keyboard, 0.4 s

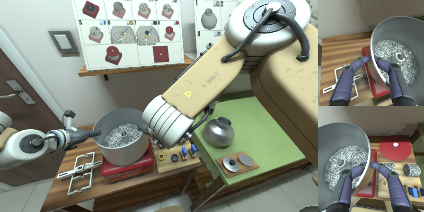R -50 371 320, -30 69 65, 95 14 29, 0, tips 0 -8 145, 0 4 145. L -270 371 288, 10 69 72, 99 -14 0, 0, tips 0 5 145, 0 -7 145. Base. Head -14 38. Camera 616, 0 62 79, 100 0 0

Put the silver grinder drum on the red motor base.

R> f8 L> f8
